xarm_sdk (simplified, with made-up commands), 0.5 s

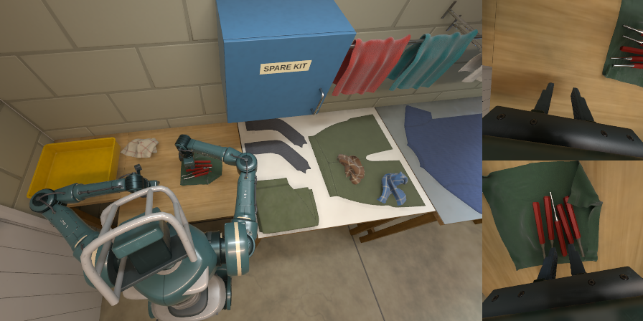R 499 -14 71, 1 -1 -100, -99 -11 -1, 22. L 364 168 93, 26 1 -97, 1 -100 -1, 34. Base. Camera -56 -201 1080, 49 -6 -87, -9 -100 2
right.set_servo_cartesian([498.9, -13.8, 70.6, -179.6, -0.4, -83.5])
right.set_gripper_position(170)
left.set_servo_cartesian([364.2, 167.5, 92.9, -179.5, -14.9, 0.7])
left.set_gripper_position(265)
base.move(0.0, 0.0, 0.0)

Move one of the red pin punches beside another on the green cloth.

right.set_servo_cartesian([505.4, -2.3, 65.9, -179.8, 0.2, -86.4])
left.set_servo_cartesian([364.1, 167.4, 92.8, -179.5, -14.9, 0.7])
